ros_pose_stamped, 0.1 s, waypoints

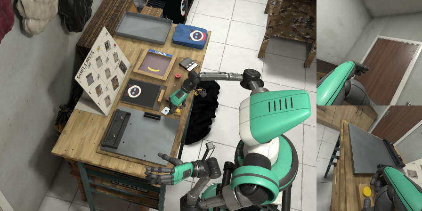R 477 -257 30, 3 2 -100, 60 80 3, 21, tips 16 20 106, 17 69 107, 7 44 74, -10 40 66, -21 39 60. L 451 326 457, 99 -12 -9, -15 -89 -44, 96, tips 15 12 123, 21 -106 124, 4 -106 125, -13 -107 122, -28 -104 102. Base. Camera 302 985 1640, 14 -61 -78, -96 -26 4
right_pose: {position: {x: 0.4771, y: -0.2571, z: 0.0301}, orientation: {x: 0.315, y: 0.949, z: 0.014, w: 0.009}}
right_gripper: {position: 0.0214}
right_thumb: {thumb_x: 0.0159, thumb_y: 0.0197, thumb_z: 0.1057}
right_index: {index_x: 0.0171, index_y: 0.0687, index_z: 0.1070}
right_middle: {middle_x: 0.0066, middle_y: 0.0435, middle_z: 0.0736}
right_ring: {ring_x: -0.0097, ring_y: 0.0402, ring_z: 0.0657}
right_little: {little_x: -0.0214, little_y: 0.0390, little_z: 0.0597}
left_pose: {position: {x: 0.4509, y: 0.3255, z: 0.4565}, orientation: {x: -0.708, y: 0.210, z: -0.666, w: 0.110}}
left_gripper: {position: 0.0960}
left_thumb: {thumb_x: 0.0150, thumb_y: 0.0120, thumb_z: 0.1231}
left_index: {index_x: 0.0211, index_y: -0.1056, index_z: 0.1242}
left_middle: {middle_x: 0.0040, middle_y: -0.1062, middle_z: 0.1253}
left_ring: {ring_x: -0.0126, ring_y: -0.1069, ring_z: 0.1215}
left_little: {little_x: -0.0281, little_y: -0.1044, little_z: 0.1022}
base: {forward: 0.0000, left: 0.0000, turn_left: 0.000}

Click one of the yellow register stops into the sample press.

right_pose: {position: {x: 0.4773, y: -0.2572, z: 0.0518}, orientation: {x: 0.318, y: 0.948, z: 0.018, w: 0.008}}
right_gripper: {position: 0.0221}
right_thumb: {thumb_x: 0.0169, thumb_y: 0.0217, thumb_z: 0.1057}
right_index: {index_x: 0.0171, index_y: 0.0707, index_z: 0.1070}
right_middle: {middle_x: 0.0065, middle_y: 0.0436, middle_z: 0.0731}
right_ring: {ring_x: -0.0098, ring_y: 0.0405, ring_z: 0.0653}
right_little: {little_x: -0.0212, little_y: 0.0391, little_z: 0.0584}
left_pose: {position: {x: 0.4504, y: 0.3258, z: 0.4565}, orientation: {x: -0.707, y: 0.210, z: -0.666, w: 0.110}}
base: {forward: -0.0001, left: 0.0003, turn_left: 0.000}
